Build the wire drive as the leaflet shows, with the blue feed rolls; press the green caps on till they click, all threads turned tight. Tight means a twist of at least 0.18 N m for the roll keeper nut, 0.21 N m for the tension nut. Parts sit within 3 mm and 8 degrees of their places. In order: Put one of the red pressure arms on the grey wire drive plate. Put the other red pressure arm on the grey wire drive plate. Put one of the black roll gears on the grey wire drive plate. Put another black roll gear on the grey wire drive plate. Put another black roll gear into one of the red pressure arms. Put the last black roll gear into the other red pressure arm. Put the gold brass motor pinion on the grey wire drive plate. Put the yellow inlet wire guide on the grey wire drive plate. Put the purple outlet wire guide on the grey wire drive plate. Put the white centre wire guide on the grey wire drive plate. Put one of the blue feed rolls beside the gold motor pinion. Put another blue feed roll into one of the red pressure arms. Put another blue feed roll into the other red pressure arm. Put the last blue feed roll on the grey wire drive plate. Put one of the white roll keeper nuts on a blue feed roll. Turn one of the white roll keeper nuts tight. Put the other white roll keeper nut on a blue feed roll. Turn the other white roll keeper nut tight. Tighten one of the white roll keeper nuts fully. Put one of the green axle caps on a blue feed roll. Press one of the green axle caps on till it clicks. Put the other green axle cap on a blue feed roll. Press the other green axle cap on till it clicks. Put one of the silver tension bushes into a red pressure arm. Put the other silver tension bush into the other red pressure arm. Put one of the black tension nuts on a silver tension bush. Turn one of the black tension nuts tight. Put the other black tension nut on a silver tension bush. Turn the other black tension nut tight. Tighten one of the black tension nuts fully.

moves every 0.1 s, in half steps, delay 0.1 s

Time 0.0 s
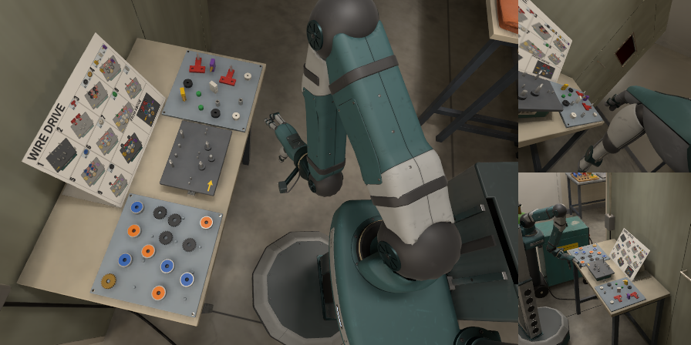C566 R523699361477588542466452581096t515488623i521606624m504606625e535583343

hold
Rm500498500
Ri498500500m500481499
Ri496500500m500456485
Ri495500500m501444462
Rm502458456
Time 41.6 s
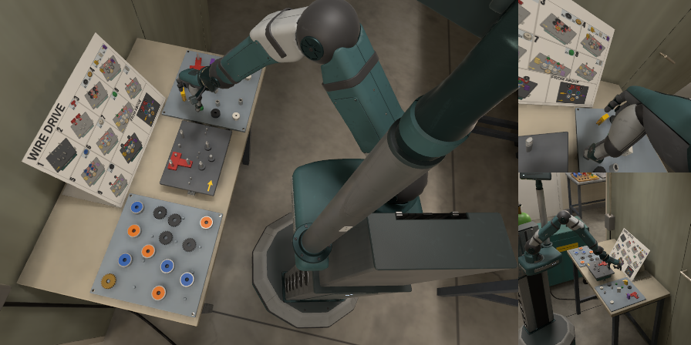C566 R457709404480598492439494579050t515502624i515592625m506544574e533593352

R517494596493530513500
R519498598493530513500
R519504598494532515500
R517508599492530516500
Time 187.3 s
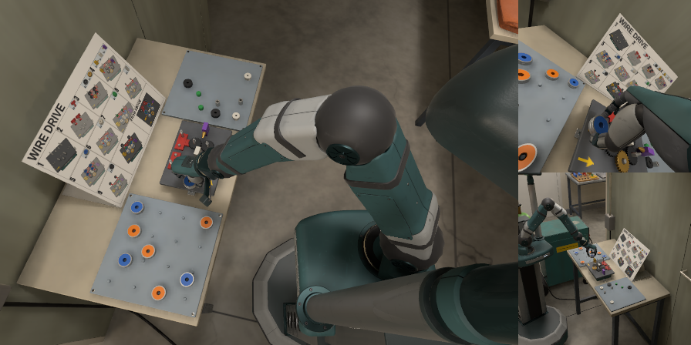C566 R464710335500600499411500546020t515523624i515572625m506545563e536585304

R520506563500512500500
R516512546500510500500
R508508527
hold
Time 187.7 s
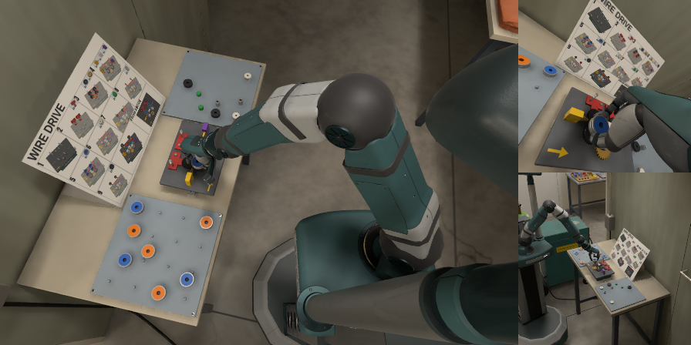C566 R468711349500600499416501554020t515523624i515572625m506545563e537587310

hold
hold
hold
hold
R503500500503498500500
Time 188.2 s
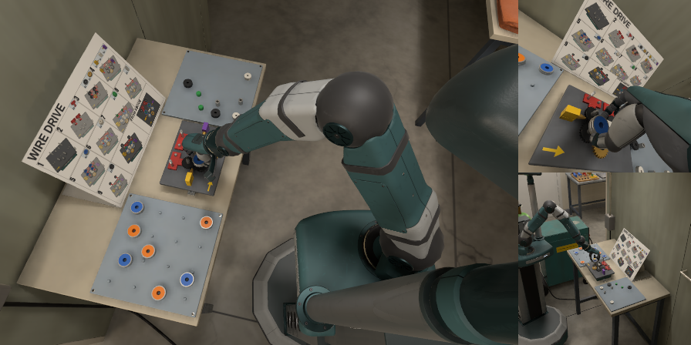C566 R468712350500600499416501555020t515523624i515572625m506545563e537587310

R503500500504496499500
R503502500503496500500
R500506500
R500510500
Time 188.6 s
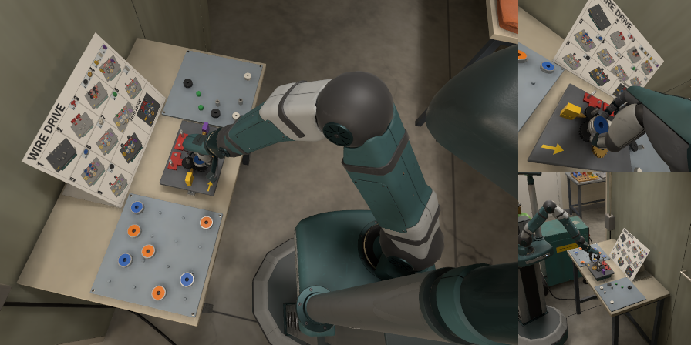C566 R468712350500600502415499553020t515523624i515572625m506545563e537587310

R500510500
R500508500500500500500
R500508500
R500510500
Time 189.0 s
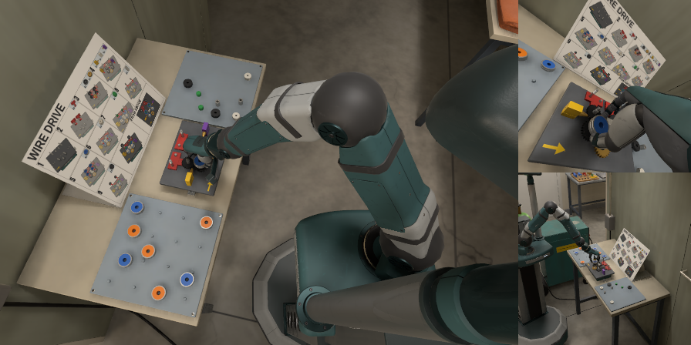C566 R468714350500600502415499553020t515523624i515572625m506545563e536588311

R502510499
R502508499
R500508500
R501510502
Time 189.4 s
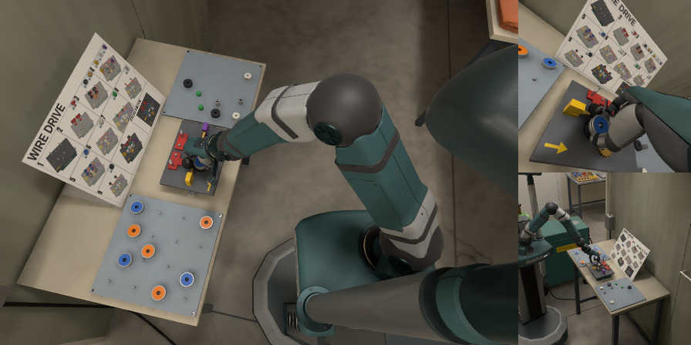C566 R468717350500600502415499553020t515523624i515572626m506545563e534590312

R501510502
R500510500
R502508499
hold
